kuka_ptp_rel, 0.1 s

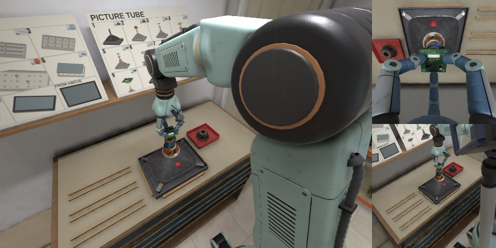R joints 1 6 95 0 69 -60, 438 -4 259, 0 0 -100, 51 86 0, 38, tips 0 -27 147, 23 13 146, -23 13 146. Torso joints 207. Base. Camera 47 165 662, 63 -40 -67, -54 -84 0

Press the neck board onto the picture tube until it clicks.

PTP_REL {A1 -0.08, A2 0.33, A3 0.24, A4 -0.02, A5 -0.53, A6 0.08}
GRIP(38.1)
